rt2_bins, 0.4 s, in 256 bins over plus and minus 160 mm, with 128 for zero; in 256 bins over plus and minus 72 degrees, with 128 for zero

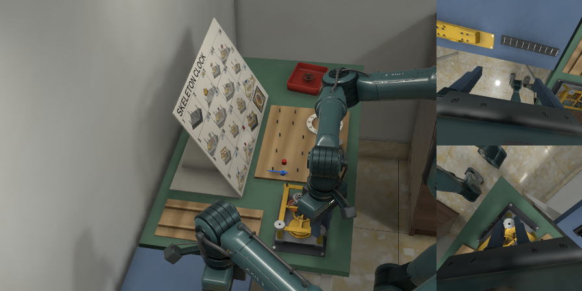R 361 37 76, 0 0 -100, 57 82 0, 22. L 515 307 172, 0 0 -100, 0 -100 0, 110. Base. Camera 323 913 1139, 21 -70 -68, -97 -22 -7

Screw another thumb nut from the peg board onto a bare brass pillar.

0 128 128 128 128 128 70 255 128 128 128 128 128 128 0 128 128 128
